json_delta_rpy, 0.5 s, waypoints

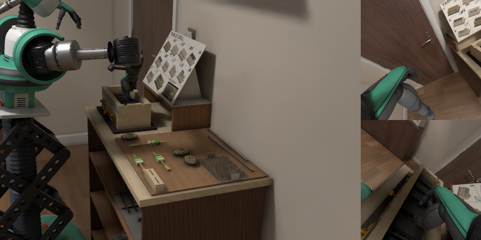R 457 -10 930, 2 -3 -100, 18 98 -2, 17, tips 15 24 124, 15 69 125, 7 44 65, -10 43 57, -22 41 51. L 364 497 1188, 0 0 -100, -100 0 0, 96, tips 15 12 123, 21 -106 124, 4 -106 125, -13 -107 122, -28 -104 102. Base. Camera -363 -1726 1525, 51 79 -34, 84 -53 5

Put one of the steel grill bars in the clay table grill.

{"right": {"position": {"x": -0.1, "y": 0.2, "z": 30.6}, "thumb": {"thumb_x": 0.0, "thumb_y": -0.2, "thumb_z": 0.0}, "index": {"index_x": 0.0, "index_y": 0.1, "index_z": 0.0}, "middle": {"middle_x": -0.7, "middle_y": -0.4, "middle_z": 7.4}, "ring": {"ring_x": 0.1, "ring_y": -1.4, "ring_z": 7.8}, "little": {"little_x": 0.6, "little_y": -2.2, "little_z": 6.9}}, "left": {"position": {"x": -0.2, "y": -0.1, "z": 0.2}, "rotation": {"roll": 0.0, "pitch": 0.1, "yaw": 0.0}}}
